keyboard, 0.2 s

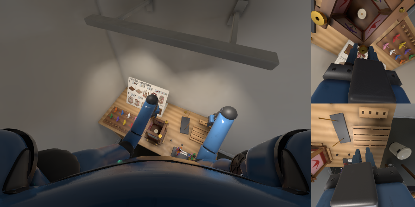R 393 708 269, 6 99 9, 98 -3 -22, 18. L -22 754 362, 0 100 0, -100 0 -7, 33. Base. Camera 965, 0 84 54, 100 0 0

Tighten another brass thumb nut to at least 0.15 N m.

L> f1 s1 q22
